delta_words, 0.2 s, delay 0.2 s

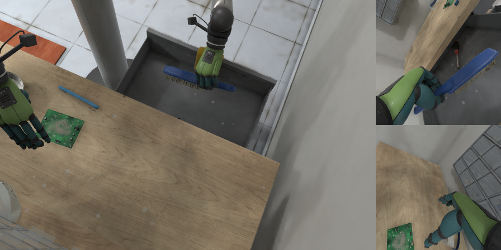R -335 747 285, 0 100 0, 50 0 -87, 96, tips 15 -12 123, 21 106 124, 4 106 125, -13 107 122, -28 104 102. L 120 977 534, 21 97 -13, 52 0 85, 16, tips 14 -31 124, 19 -62 126, 4 -61 124, -12 -61 121, -27 -58 110. Camera 1872, 5 93 35, 100 -5 0

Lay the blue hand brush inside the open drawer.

R right 0 L left 2 down 56 tipaway 0 close 15t502465484i501523490m500511496r500503499l500500500
